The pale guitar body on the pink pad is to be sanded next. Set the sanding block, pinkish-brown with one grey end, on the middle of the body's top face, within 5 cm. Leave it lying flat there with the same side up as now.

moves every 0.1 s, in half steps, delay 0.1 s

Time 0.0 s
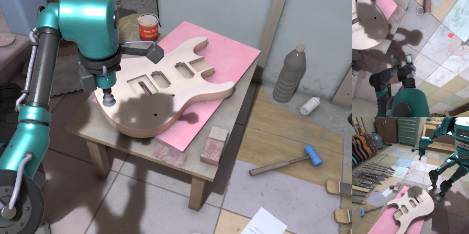C550 R467618357500600500541500409040e442597294

hold
R518502509e517492505
R547508522e543478512
R573512533e563468521
R589514541e571462530
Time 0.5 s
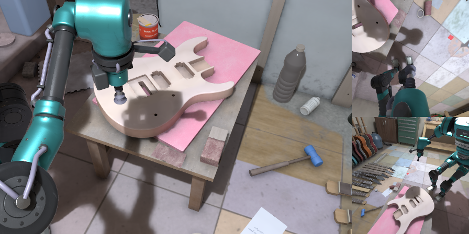C550 R474619361500600500541500409040e447595295

R595516542e566462539
R597518543e551476554
R597520543e539490566
R595522544e533494571
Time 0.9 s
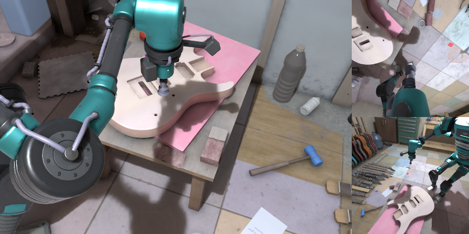C550 R495623370500600500541500409040e461588305

R593526544e532492577
R591530544e530486584
R589536543
R587544541
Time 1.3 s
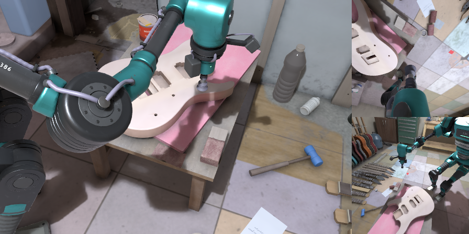C550 R516629380499600500541500409040e468585322

R569550532
R545552522
R523540512
R507518505
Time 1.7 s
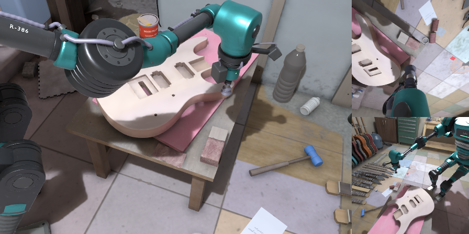C550 R529639386499600500541500409040e471580344

hold
hold
hold
hold
R500506500e497508505
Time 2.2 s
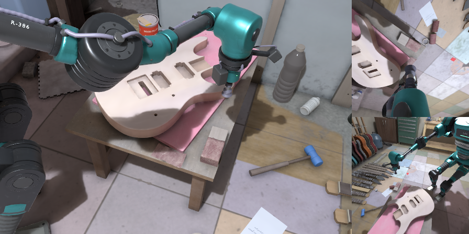C550 R529641386500600500541500409040e470580347

R500516500e495524505
R498528500e496540503
R498538500e498550500
R500548500e499554504
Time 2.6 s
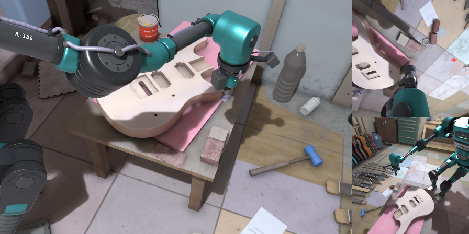C550 R529645386500600500541500409040e470585347

R500550500500500502500e499554506
R500544500e502556500
R500540500e503558493
R500540500e502558491
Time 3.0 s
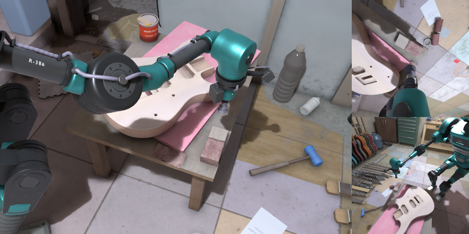C550 R529656386499600500541501409040e469597348

R500540502e503558493
R502540500e503560493
R500540500e503560493
R500540500e501558496
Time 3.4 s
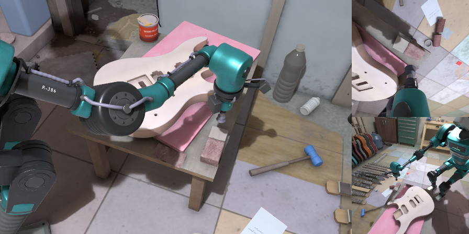C550 R529665386499600500541500409040e470610346

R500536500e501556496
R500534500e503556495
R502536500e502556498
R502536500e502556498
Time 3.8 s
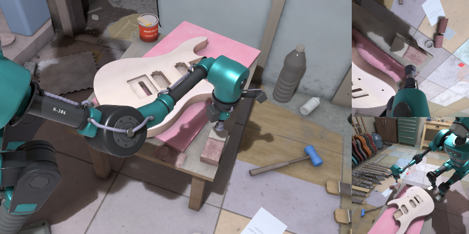C550 R529674386499600500541500409040e470623345

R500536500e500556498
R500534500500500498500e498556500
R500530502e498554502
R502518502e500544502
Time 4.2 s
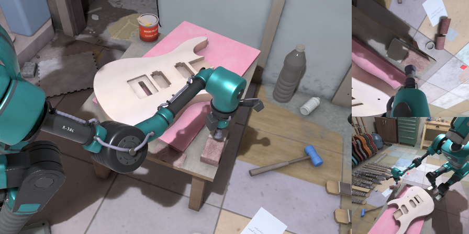C550 R529682386500600500541500409040e470636345

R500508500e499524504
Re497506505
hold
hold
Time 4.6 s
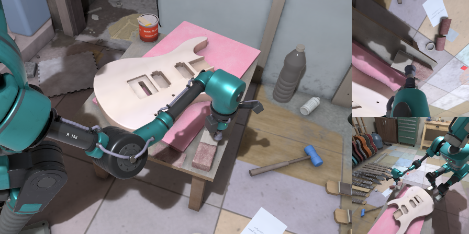C550 R529683386500600500541500409040e470642346

hold
R482512489500500500460
R465526478
R472534479
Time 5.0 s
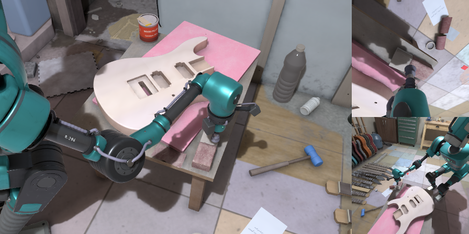C550 R527685385500600500541500409040e469643344

R481536485
R491532494
R498522498
R498512500
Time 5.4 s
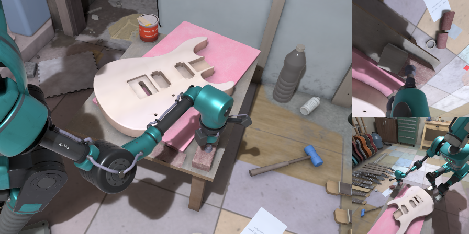C550 R523692382500600500541500409000e464647340

hold
hold
R498492500
R498470500
R500444500
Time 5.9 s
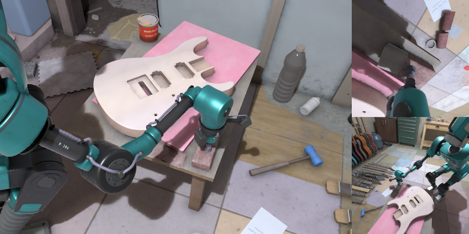C550 R523691382500600500541500409000e464647340

R500430500
R502430500
R502440500
R502466500
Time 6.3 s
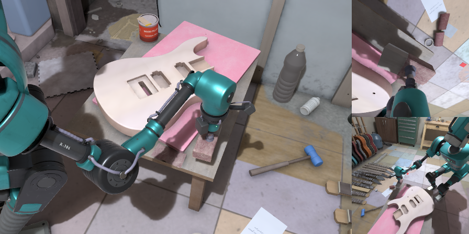C550 R523677382500600500541500409000e466646340

R500490500
hold
hold
R487492529
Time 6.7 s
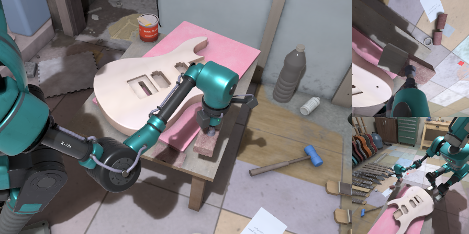C550 R523673382500600500541500409000e467645340

R473484562
R462482582
R458486591
R456488595
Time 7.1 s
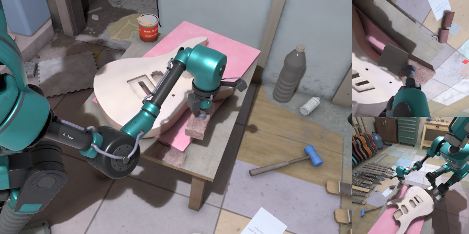C550 R517670396500600500541500409000e466645348

R456490595
R455494596
R455496596e489480561
R456500595
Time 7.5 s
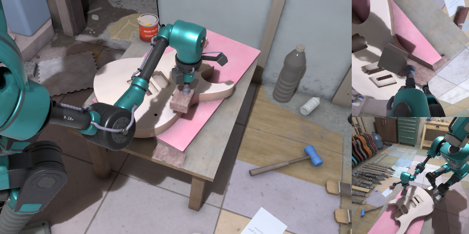C550 R506668418500600500541500409000e462643363

R456506595
R458516591
R462524582e493468548
R474532558e505474526
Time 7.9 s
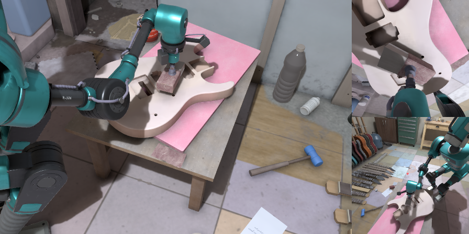C550 R497671438500600499541500409000e459636377

R485536531e504484513
R494528513e501494506
R499518504e498500500
R500510500e500500498
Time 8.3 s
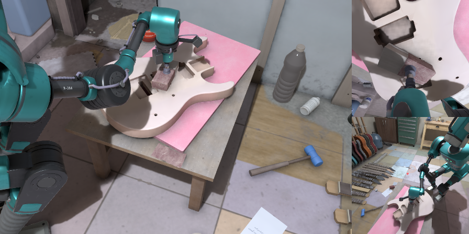C550 R494678445500600500541500409000e459632382

Re500500498
hold
hold
R502502498500500500530
R502500498
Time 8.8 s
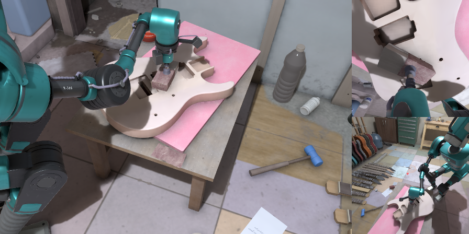C550 R494678445500600500541500409000e459632382

R502498498
R500492498
R498468498
R497442496e516496489
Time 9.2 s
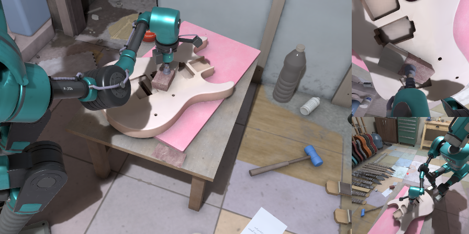C550 R494676445500600500541500409040e459632381

R494422487e534490475
R488414480e543486468
R483424475e543486466
R481440475e537486469
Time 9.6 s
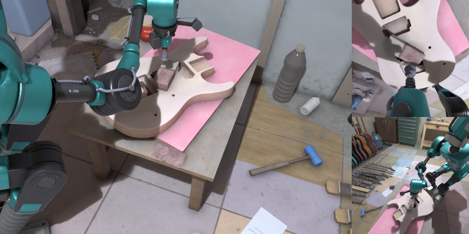C550 R492659442501600501541500409040e465631376

R487466484e521490482
hold
hold
R500500500
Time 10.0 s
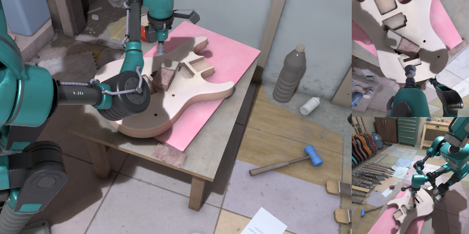C550 R490653439500600500541500409040e470629372

hold
hold
hold
hold
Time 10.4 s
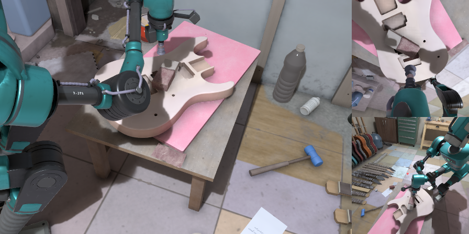C550 R490653439500600500541500409040e470629372

hold
hold
hold
hold
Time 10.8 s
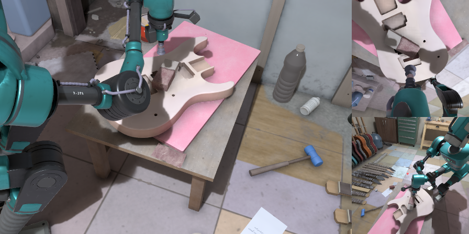C550 R490653439500600500541500409040e470629372

done
